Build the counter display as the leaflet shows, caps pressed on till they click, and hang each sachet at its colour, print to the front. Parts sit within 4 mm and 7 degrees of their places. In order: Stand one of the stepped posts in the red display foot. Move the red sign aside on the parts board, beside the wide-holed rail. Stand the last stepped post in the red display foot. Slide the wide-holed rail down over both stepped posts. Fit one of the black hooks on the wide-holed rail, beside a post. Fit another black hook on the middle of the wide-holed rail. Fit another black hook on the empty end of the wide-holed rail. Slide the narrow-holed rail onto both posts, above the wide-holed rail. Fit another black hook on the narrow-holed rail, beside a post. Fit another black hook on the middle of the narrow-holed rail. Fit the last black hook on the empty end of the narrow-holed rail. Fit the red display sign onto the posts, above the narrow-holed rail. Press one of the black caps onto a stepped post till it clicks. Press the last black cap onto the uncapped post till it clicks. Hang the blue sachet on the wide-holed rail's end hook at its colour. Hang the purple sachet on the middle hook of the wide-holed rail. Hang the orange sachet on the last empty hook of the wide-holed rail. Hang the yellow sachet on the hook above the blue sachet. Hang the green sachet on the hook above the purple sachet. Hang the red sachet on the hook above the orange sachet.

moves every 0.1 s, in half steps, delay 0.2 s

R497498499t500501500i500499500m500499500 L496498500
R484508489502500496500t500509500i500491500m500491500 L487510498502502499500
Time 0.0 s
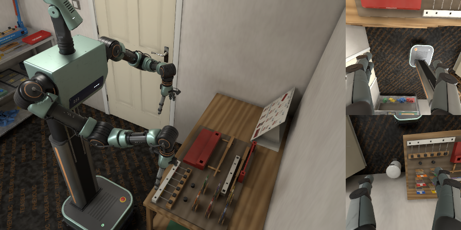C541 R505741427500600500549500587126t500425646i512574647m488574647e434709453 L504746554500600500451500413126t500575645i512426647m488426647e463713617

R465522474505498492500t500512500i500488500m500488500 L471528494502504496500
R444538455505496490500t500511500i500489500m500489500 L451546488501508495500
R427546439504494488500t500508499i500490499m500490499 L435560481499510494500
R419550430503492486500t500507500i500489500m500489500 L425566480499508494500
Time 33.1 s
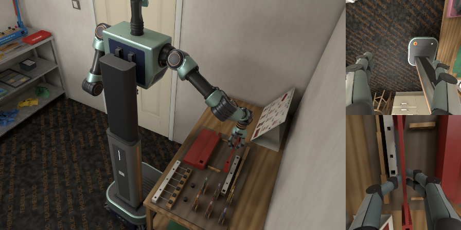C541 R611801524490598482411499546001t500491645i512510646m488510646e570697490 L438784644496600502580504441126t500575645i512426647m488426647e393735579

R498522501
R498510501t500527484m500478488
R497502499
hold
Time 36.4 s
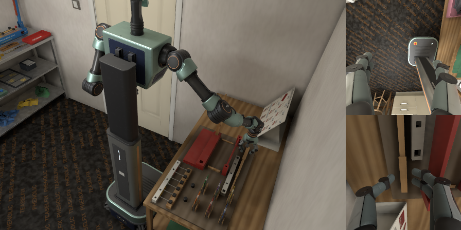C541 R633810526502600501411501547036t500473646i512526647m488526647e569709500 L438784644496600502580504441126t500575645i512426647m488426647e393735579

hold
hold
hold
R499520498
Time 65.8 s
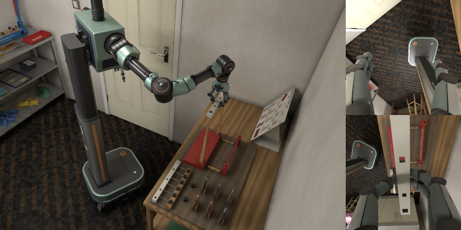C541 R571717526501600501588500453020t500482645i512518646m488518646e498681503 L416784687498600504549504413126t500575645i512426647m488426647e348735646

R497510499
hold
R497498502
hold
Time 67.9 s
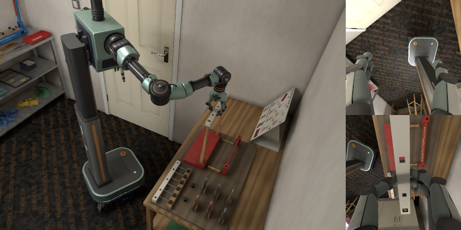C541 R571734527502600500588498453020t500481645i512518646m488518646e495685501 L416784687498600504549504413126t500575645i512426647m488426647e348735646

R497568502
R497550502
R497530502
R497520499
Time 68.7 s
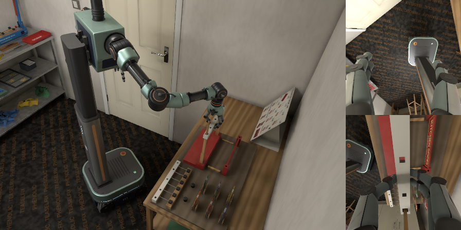C541 R571757527502600500588498453020t500482645i512518646m488518646e493698505 L416784687498600504549504413126t500575645i512426647m488426647e348735646

hold
R497516502
R497538502
R497566502
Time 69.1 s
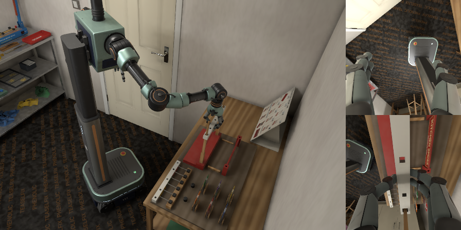C541 R571757527502600500588498453020t500482645i512518646m488518646e493698505 L416784687498600504549504413126t500575645i512426647m488426647e348735646

R500584500
R498594501
R497590502
R496574500
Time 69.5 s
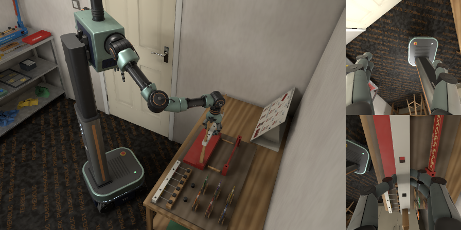C541 R571773527502600500588498453019t500481645i512518646m488518647e492705510 L416784687498600504549504413126t500575645i512426647m488426647e348735646

R496558500
R497538499
R498522501
R498508501
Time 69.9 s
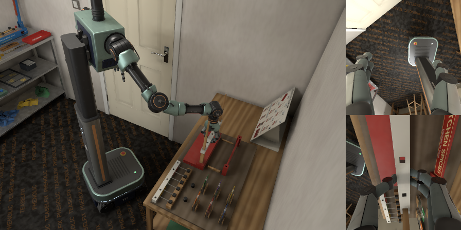C541 R571788527502600500588498453020t500481645i512518646m488518647e492713518 L416784687498600504549504413126t500575645i512426647m488426647e348735646

hold
hold
hold
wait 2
R497498499
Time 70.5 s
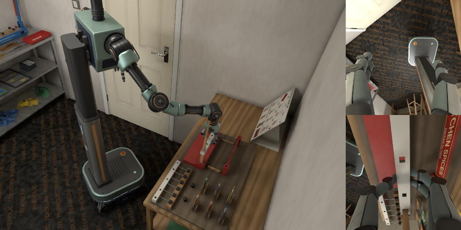C541 R571790527502600500588498453019t500482645i512518646m488518646e492715520 L416784687498600504549504413126t500575645i512426647m488426647e348735646

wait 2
Rt500521491i500482492m500483494
R498500501t500507498i500494498m500494499
Rt500499500i500501500m500501500
Rt500498500i500502500m500502500
Rt500497500i500503500m500503500
Rt500496500i500504500m500504500
Rt500494500i500505500m500506500
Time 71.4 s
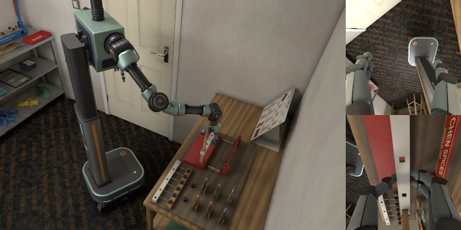C541 R571790527502600500588498453024t500479645i512520646m488520647e493715520 L416784687498600504549504413126t500575645i512426647m488426647e348735646

Rt500496500
R497496499
R497492499m500500499
R497474499
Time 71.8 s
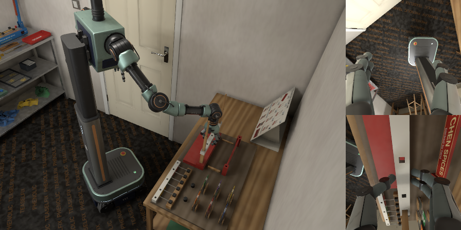C541 R572791527502600500588498453034t500474645i512525646m488525647e493715520 L416784687498600504549504413126t500575645i512426647m488426647e348735646

R496452500500498500500m500499500
R494442501499490498500
R488448503499480498500i500499500
R479462504497464499500
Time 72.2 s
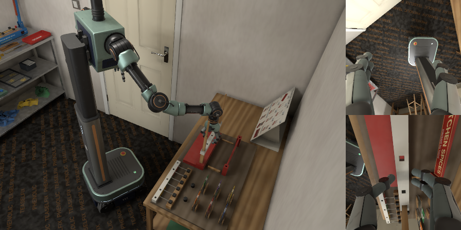C541 R572786527502600500589498454035t500474645i512526646m488525646e492713518 L416784687498600504549504413126t500575645i512426647m488426647e348735646

R471476502497450499500
R465488500497442499500
R464494499496440500500
R462498495495440503500
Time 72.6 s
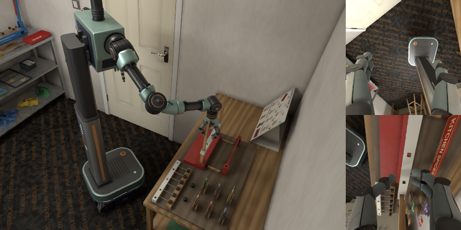C541 R568778527504600499597496476034t500474645i512525646m488525647e489708510 L416784687498600504549504413126t500575645i512426647m488426647e348735646

R463502492495440503500
R460504489496440505500
R459508487497442507500
R460512485497440507500
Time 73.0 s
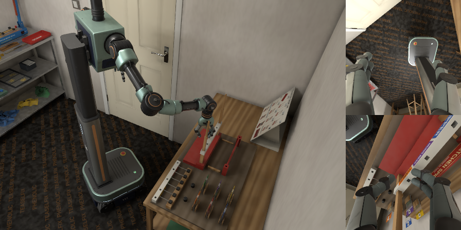C541 R561778526503600497598497519034t500474645i512525646m488525647e485703503 L416784687498600504549504413126t500575645i512426647m488426647e348735646

R462514484497440507500
R462514481498442508500
R462516481499442510500
R463518478499442510500
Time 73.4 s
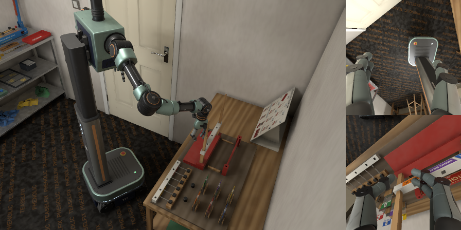C541 R553781523501600495581502559034t500474645i512525646m488525647e482698497 L416784687498600504549504413126t500575645i512426647m488426647e348735646

R463520478501440509500
R467522476502440508500
R468524475504442507500
R470526474504440507500
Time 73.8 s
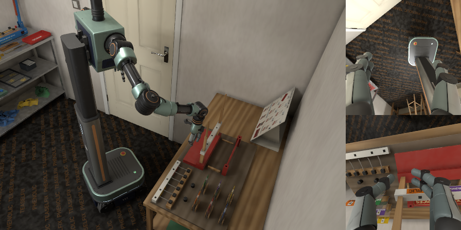C541 R546785518496600494549507587034t500474645i512525646m488525647e481694494 L416784687498600504549504413126t500575645i512426647m488426647e348735646

R474526473506440506500
R482526474508440505500
R484526470508442502500
R488524470509442499500
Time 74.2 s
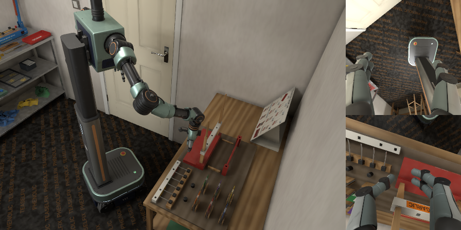C541 R540791513494600495509505599034t500474645i512525646m488525647e479692493 L416784687498600504549504413126t500575645i512426647m488426647e348735646

R492524467508440498500
R497522464507438496500
R502518461507440496500
R505512459504440495500
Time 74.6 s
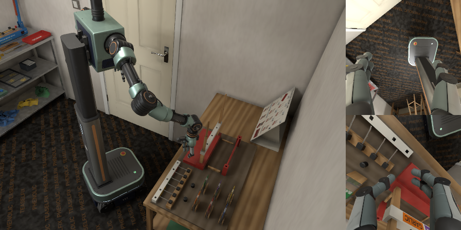C541 R538797506495600499467499594034t500474645i512525646m488525647e477694492 L416784687498600504549504413126t500575645i512426647m488426647e348735646

R507510458501440495500
R504506457500442496500
R505504462501448497500
R505504469499460498500
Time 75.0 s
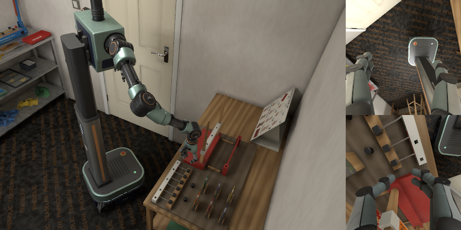C541 R539800498498600501430498572034t500474645i512525646m488525647e476696493 L416784687498600504549504413126t500575645i512426647m488426647e348735646

R501508483499474498500
R498510492499486498500
R499510498
R500506500
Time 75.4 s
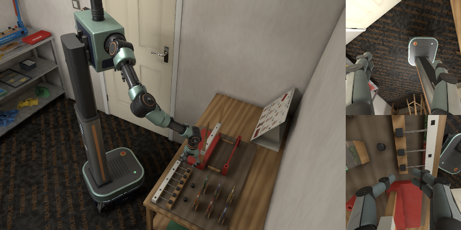C541 R540802491499600500413499549034t500474645i512525646m488525647e476698494 L416784687498600504549504413126t500575645i512426647m488426647e348735646

R498504501
hold
hold
hold
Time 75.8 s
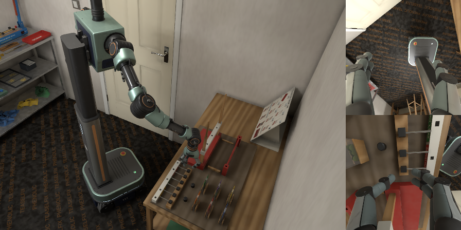C541 R540804491499600500411499547034t500474645i512525646m488525647e475700495 L416784687498600504549504413126t500575645i512426647m488426647e348735646

R498520501
R497542502
R496552505
R499544503
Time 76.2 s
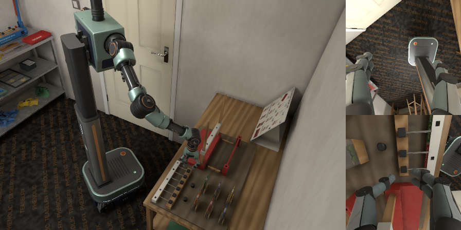C541 R540806490499600500412500547034t500474645i512525646m488525647e475702496 L416784687498600504549504413126t500575645i512426647m488426647e348735646

R498534504
R497520502
R498508501
hold
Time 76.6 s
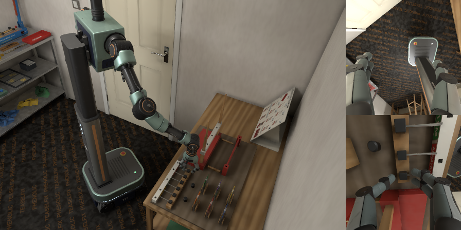C541 R540816491499600501412499547034t500474645i512525646m488525647e476712504 L416784687498600504549504413126t500575645i512426647m488426647e348735646

hold
hold
Rt500504500i500496500m500495500
hold
Rt500504500i500496500m500495500
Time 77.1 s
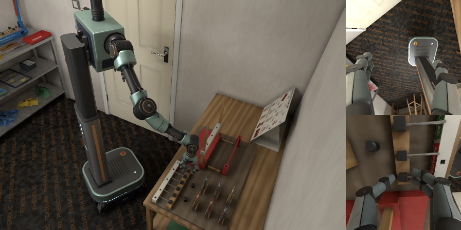C541 R540817491499600500412499547034t500474645i512525646m488525647e477713505 L416784687498600504549504413126t500575645i512426647m488426647e348735646

Rt500504500i500496500m500495500
Rt500504500i500496500m500495500
Rt500504500i500496500m500495500
Rt500504500i500496500m500495500
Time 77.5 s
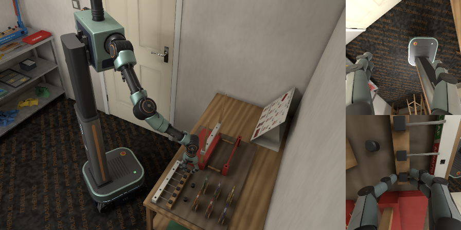C541 R540817491499600500412499547025t500478645i512520646m488520647e476713505 L416784687498600504549504413126t500575645i512426647m488426647e348735646

Rt500504500i500496500m500495500
Rt500504501i500496501m500499500
Rt500499500i500496500
Rt500502499i500499499m500496498
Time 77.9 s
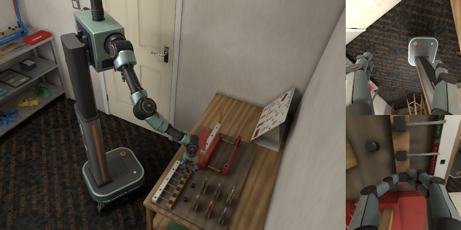C541 R540817491499600500412499547016t500482645i512516646m488516647e476713505 L416784687498600504549504413126t500575645i512426647m488426647e348735646

Rt500506497i500496497m500493497
Rt500511496i500493497m500490497
Ri500492497m500490497
R500484500
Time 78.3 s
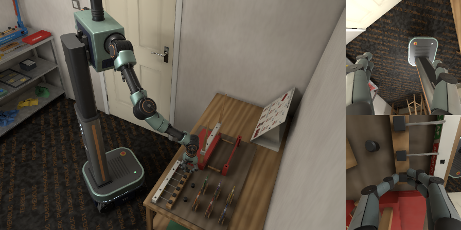C541 R540817491499600500412499547015t500483645i512515646m488515647e476713505 L416784687498600504549504413126t500575645i512426647m488426647e348735646

R500462500m500489496
R493442511499496503500
R480436533499488505500m500491497
R472438562497482511500
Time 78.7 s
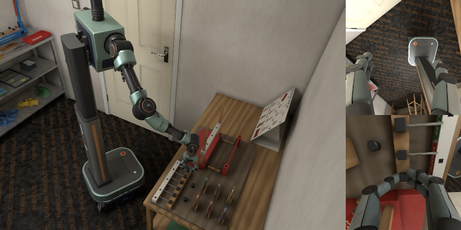C541 R540814491499600500412500547013t500485645i512515646m488514647e476710502 L416784687498600504549504413126t500575645i512426647m488426647e348735646

R472440588496478516500
R491446600498480515500
R515448601499484510500
R538448596498492504500
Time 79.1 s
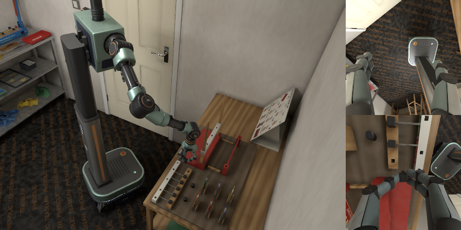C541 R536801502492600497407494536013t500485645i512515646m488514647e475699494 L415784686498600504549504413126t500575645i512426647m488426647e348735646

R552450588500498500500
R565450582502502496500
R573452577501504495500
R580454573502508492500
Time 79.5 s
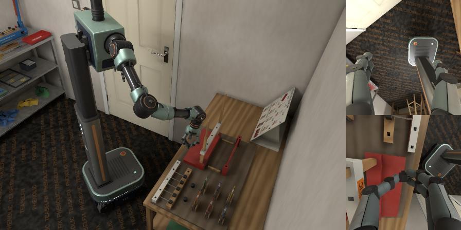C541 R542791522489599495405491530013t500485645i512515646m488514647e479705499 L416784687498600504549504413126t500575645i512426647m488426647e348735646

R581456568503510493500
R584458564503512493500
R585458563503512493500
R588462559503514493500
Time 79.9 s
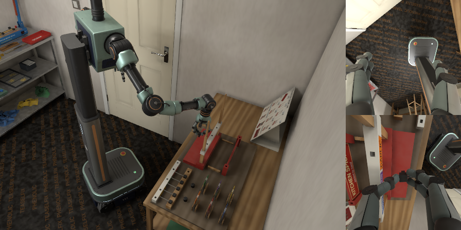C541 R559782537493600498406494534013t500485645i512515646m488514647e488714514 L416784687498600504549504413126t500575645i512426647m488426647e348735646

R590468555502514496500
R577482545502512496500
R552496531502508496500
R527508517
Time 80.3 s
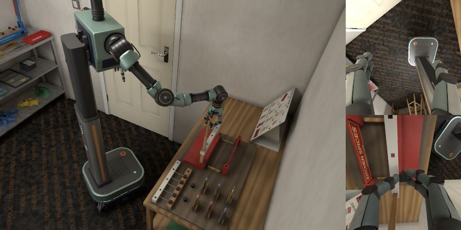C541 R578775549495600501410495543013t500485645i512515646m488514647e502714535 L416784687498600504549504413126t500575645i512426647m488426647e348735646

R508512505499502498500
R500510500
R497506499
R498502501
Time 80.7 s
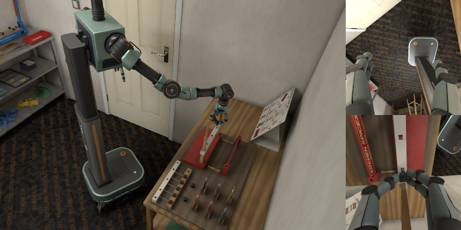C541 R586776554496600502412496546013t500485645i512515646m488514647e509710545 L416784687498600504549504413126t500575645i512426647m488426647e348735646

hold
hold
hold
hold
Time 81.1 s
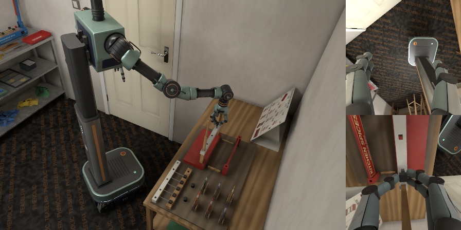C541 R586777554496600501412496547013t500485645i512515646m488514647e509710546 L416784687498600504549504413126t500575645i512426647m488426647e348735646

hold
hold
R496502498505496497500
R495508496510494496500
R494510494508496498500
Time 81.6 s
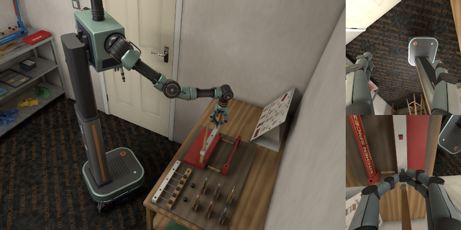C541 R586777554497600502412496547013t500485645i512515646m488514647e509710545 L416784687498600504549504413126t500575645i512426647m488426647e348735646

R496508498503498498500
R498510501
R497512502
R497508502
